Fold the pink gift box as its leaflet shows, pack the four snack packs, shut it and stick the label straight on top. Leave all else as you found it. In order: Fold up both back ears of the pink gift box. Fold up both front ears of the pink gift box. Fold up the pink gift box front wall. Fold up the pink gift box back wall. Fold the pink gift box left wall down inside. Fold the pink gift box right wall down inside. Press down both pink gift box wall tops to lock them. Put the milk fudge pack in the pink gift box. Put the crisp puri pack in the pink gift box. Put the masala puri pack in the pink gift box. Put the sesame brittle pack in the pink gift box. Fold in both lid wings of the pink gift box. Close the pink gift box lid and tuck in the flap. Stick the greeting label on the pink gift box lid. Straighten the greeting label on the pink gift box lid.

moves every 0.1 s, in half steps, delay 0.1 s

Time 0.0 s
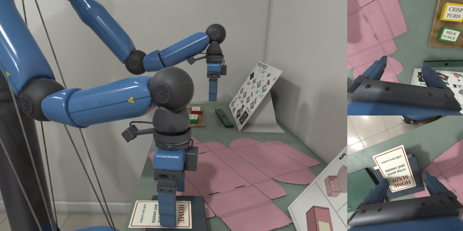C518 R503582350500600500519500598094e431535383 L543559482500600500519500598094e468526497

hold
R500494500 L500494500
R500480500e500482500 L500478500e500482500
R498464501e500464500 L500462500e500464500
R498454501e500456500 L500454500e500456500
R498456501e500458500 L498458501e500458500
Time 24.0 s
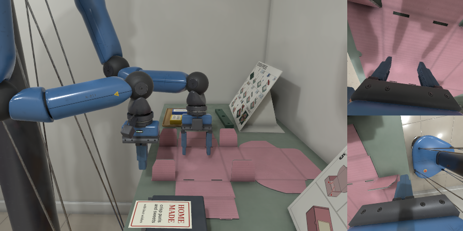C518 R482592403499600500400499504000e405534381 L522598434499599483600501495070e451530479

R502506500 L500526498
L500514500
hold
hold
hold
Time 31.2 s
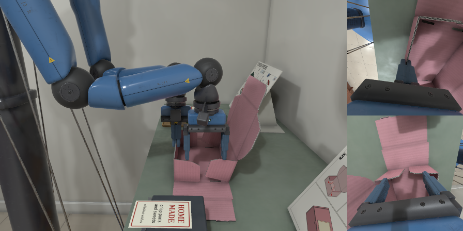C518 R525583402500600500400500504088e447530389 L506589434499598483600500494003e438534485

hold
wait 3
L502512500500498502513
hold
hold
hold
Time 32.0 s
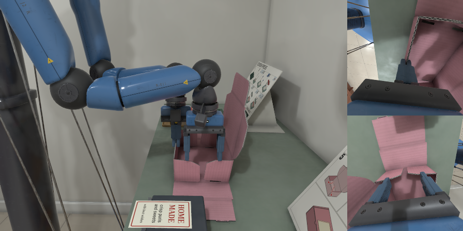C518 R524584402499600500400499504079e446530389 L506589434499598483600500494004e438534485

hold
L504504497500498500500
L506486501
L507454507
L515438530500486502500
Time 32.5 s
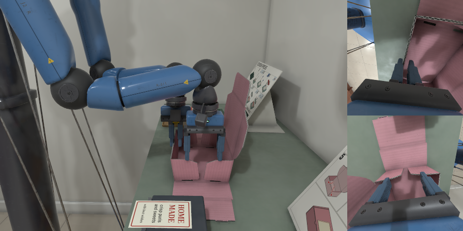C518 R524584402499600500400499504079e446530389 L506587435499599483600500495016e437534485

L522452565503460504500
L528474591505444505500
L530488603507440505500
L532494606507440505500
L532498606507440505500
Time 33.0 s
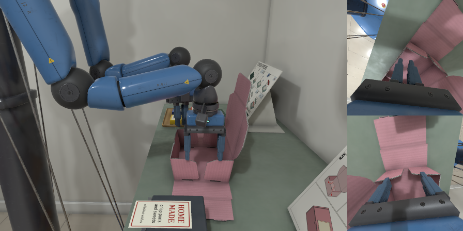C518 R524584402499600500400499504079e446530389 L512578456502599486593503537016e436534488

L532502606507438507500
L534510606509438507500
L537524602509438505500
L541540597507438505500
L542550591507440505500
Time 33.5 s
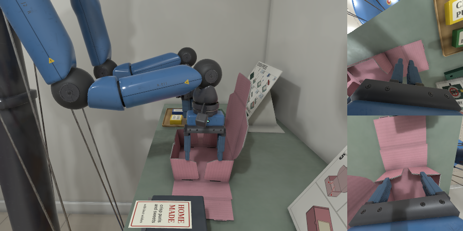C518 R524584402499600500400499504079e446530389 L520581485503600494557504582016e439534491

L541552587507442505500
L535546574507450505500
L528536554507462503500
L519522534504476501500
L508510513
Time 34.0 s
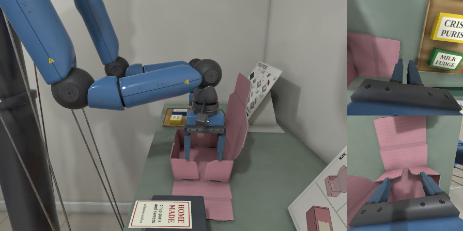C518 R524584402499600500400499504079e446530389 L528592504500600499515501599016e449532495

hold
hold
hold
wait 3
L506502499
hold
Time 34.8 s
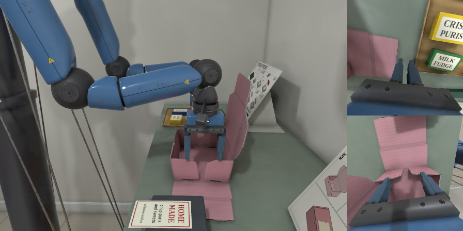C518 R524584402499600500400499504079e446530389 L529593505500600500513500599016e450531495

hold
hold
L513524494500504500500
L525546490500508500500
L525546492500508500500
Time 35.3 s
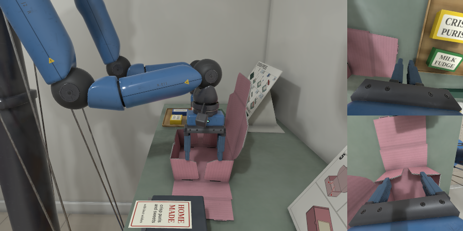C518 R524584402499600500400499504079e446530389 L530595504500600500515500599016e451531495

L519534493500506500500
L510518488
L504506485
L502500488499500494500
L501496492498502486500
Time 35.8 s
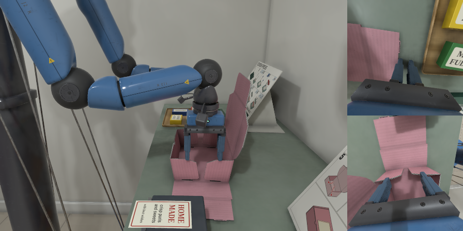C518 R524584402499600500400499504079e446530389 L534602502500600500519500598015e456530495

L501490494493502477500
L501482492487500470500
L500472488487494466500
L499462482483488468500
L496454474475484483500
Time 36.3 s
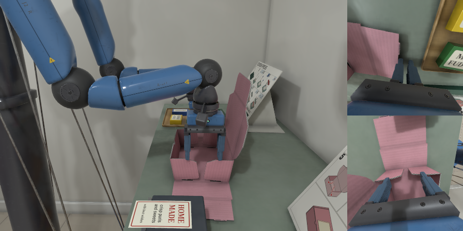C518 R524583402499600500400499504079e447530389 L534598501523597494517502598014e442533495

L493450467468484503531
L494452458464492517500
L497460452463502524540
L498468448463508526540
R499516496500500502491 L498478444463510526540
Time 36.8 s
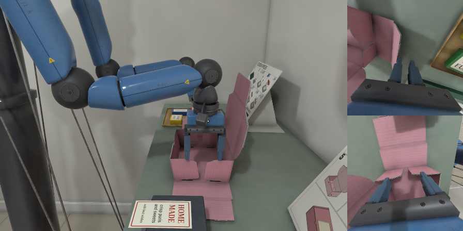C518 R524583402499600500400499504079e447530389 L532585493522593470507529595027e441534495

L496492436461512524532
R498516498 L495506428461512520500
R498516498501500504500 L497518424460514516500
R498512498500500502491 L495526424460514514500
L493514426467508509500
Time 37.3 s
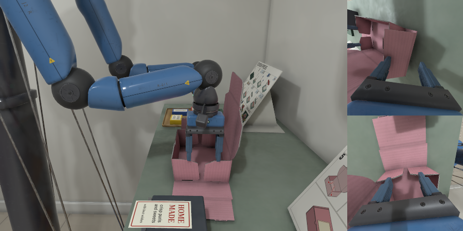C518 R524584402498600500400498504070e446530389 L531585475498578437507563577074e453530497

R498508498500500502494 L491498428479502505500
L490490431496500501500
L491492439514500498497
L494502460528500498500
L498512484536500497491
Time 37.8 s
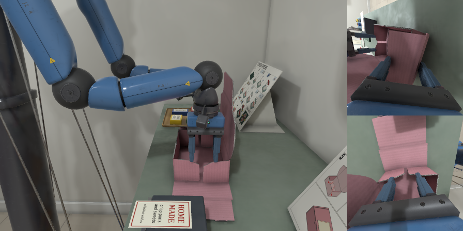C518 R524585402498600500400498504055e446530389 L528585456493569428507572569074e454530494

L500516498538500496500
L502516500538500496491
L502518500538500496500
L500520502538500496493
L501522504538500496500
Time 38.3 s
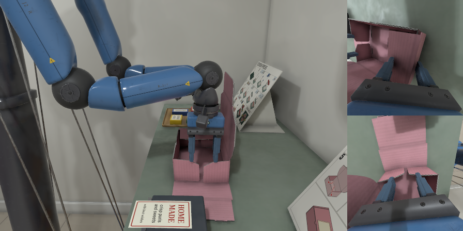C518 R524585402498600500400498504055e447530389 L528589454495590457509543590058e452531489

L501526506537500492491
L505530507537498476492
L508530511535496460491
L508522511529494449500
L510514511522494444500
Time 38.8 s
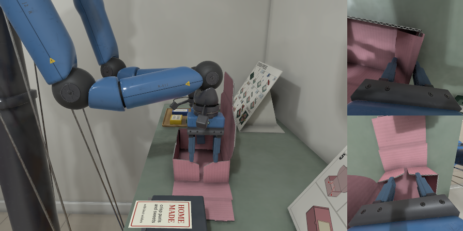C518 R524585402498600500400498504055e446530389 L529595456513599490511508599043e445532486

L512506514510496444500
R498508500 L512500514501498451491
L508498513500500470500
L505498509500500488491
L505498505502498498500
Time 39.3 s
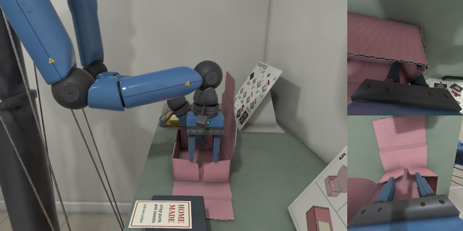C518 R524584402498600500400498504055e447530389 L531596458554584498509497600029e427535491

L505500503504498499491
L505502503
hold
R500508500
L503504504504496499492
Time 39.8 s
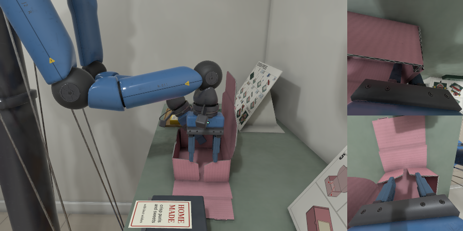C518 R524585402498600500400498504055e447530389 L531595459554584497509497600021e427535491

hold
hold
hold
L502502502506498499492
R500504498500502502491
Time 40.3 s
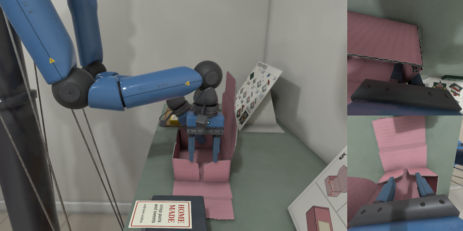C518 R524585402498600500400498504055e447530389 L531595459554584497509498600018e427535491

R499484492500508502500
R498464484500518500500 L504504499
R496464474500538498500 L502504500504498499493
R493480469500556500491 L501502504
R493494465500564500500 L501502522
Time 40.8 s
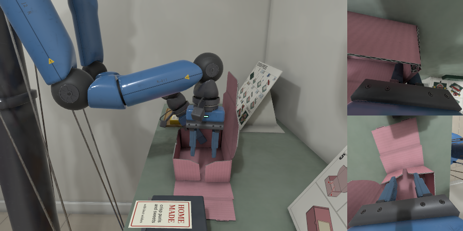C518 R523578398498600500403498526039e445531388 L532596459555584497508498600015e427535491

R495504466500566500491 L504502540504498499492
R498516470498566500500 L506500556
R498524474498566500492 L506500568
R498530476498564498500 L507502572
R499534478500564498496 L508502568
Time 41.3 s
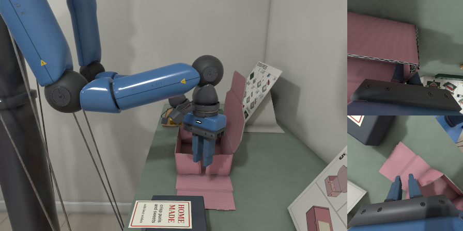C518 R522581390498600501432498574020e444531386 L533596470555584498508497600013e424535492

R499536478500566498500 L507502558504500501500
R499536478500566500500 L505502548
R499534478498562500500 L502502528
R499528480498554498500
R501516490500532498500
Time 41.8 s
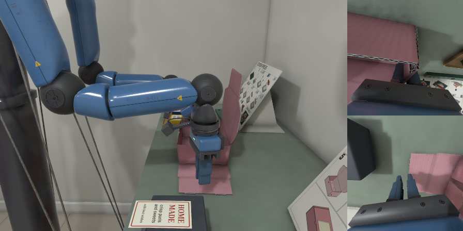C518 R522591384499600501487499599016e442532384 L534596483555584498508497600013e423535492

R500506498
R500500500500502500500 L500502502
hold
hold
hold
hold
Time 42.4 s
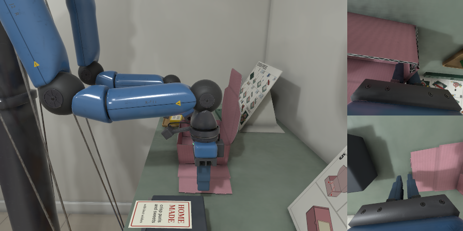C518 R522593382500600500502500600016e442532384 L534596484555584498508497600013e423535492

R498500502
hold
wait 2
R504522499500498500500
R510542499
R512544500500498500500
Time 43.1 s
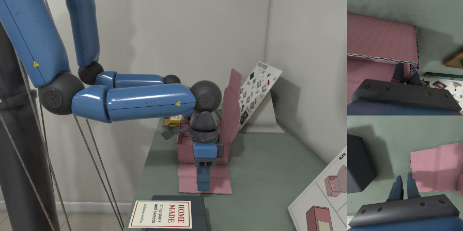C518 R522595382500600500501500600016e442532384 L534596484555584498508497600013e423535492

R510534502500496500500
R505518507
R502504514500500498500
R502498512499500494500
R501494508500500488500
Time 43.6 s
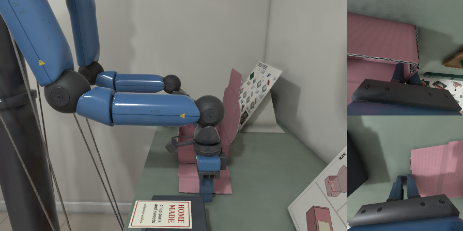C518 R524602384500600500500500600015e444531384 L534596484555584498508497600013e423535492

R501488506505500477500
R499482506507500467500
R499472510507506463500
R498460516511512464500
R498450527521516479500
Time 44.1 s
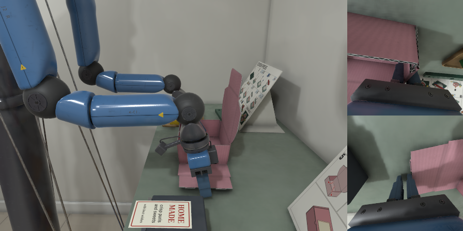C518 R524598384523597502502498600014e430534385 L534596484555584498508497600013e423535492

R497448533534514497531
R500452540540506510500
R503458546541498516540
R505468550541494518540
R504478556541490518540
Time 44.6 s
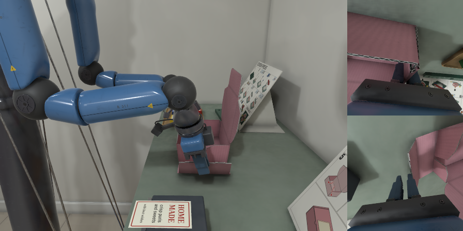C518 R524585393527593526511470595023e428534384 L534596484555584498508497600013e423535492

R505490564541488516536
R508504570542488512500
R509518573544486510500
R509524573541486506500
R505512572533492503500
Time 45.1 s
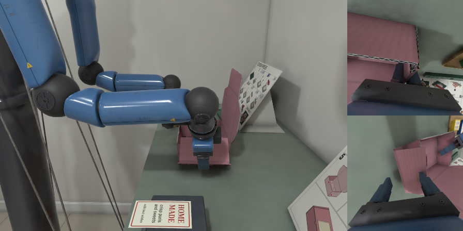C518 R525584411510578562507437577074e441532382 L534596484555584498508497600013e423535492

R502498570522498501500
R502492568504500499500
R503492562486500500500
R504500538472500502500
R502510514464500503491
